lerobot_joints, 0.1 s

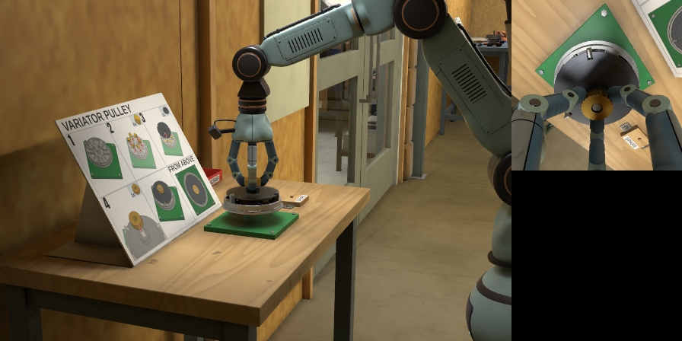R joints -13 18 85 -3 67 80, 496 109 99, 0 0 -100, 40 -92 0, 29, tips 0 -22 146, 19 11 147, -20 12 146. Torso joints 176. Base. Camera -123 1498 486, 39 -89 -23, -92 -40 0
{"j1.pos": -12.8, "j2.pos": 17.8, "j3.pos": 85.0, "j4.pos": -2.9, "j5.pos": 66.5, "j6.pos": 80.2, "grip.pos": 20, "thumb_x.pos": 0.0, "thumb_y.pos": -22.1, "thumb_z.pos": 146.3, "index_x.pos": 19.4, "index_y.pos": 11.1, "index_z.pos": 146.5, "middle_x.pos": -19.8, "middle_y.pos": 12.1, "middle_z.pos": 146.2, "t1.pos": 176.4, "forward.pos": 0.0, "left.pos": 0.0, "turn_left.pos": 0.0}

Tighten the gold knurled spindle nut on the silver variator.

{"j1.pos": -12.8, "j2.pos": 17.8, "j3.pos": 85.1, "j4.pos": -2.9, "j5.pos": 66.6, "j6.pos": 108.2, "grip.pos": 10, "thumb_x.pos": 0.0, "thumb_y.pos": -7.5, "thumb_z.pos": 140.1, "index_x.pos": -0.3, "index_y.pos": 0.0, "index_z.pos": 135.5, "middle_x.pos": -1.8, "middle_y.pos": 0.9, "middle_z.pos": 136.2, "t1.pos": 176.4, "forward.pos": 0.0, "left.pos": 0.0, "turn_left.pos": 0.0}
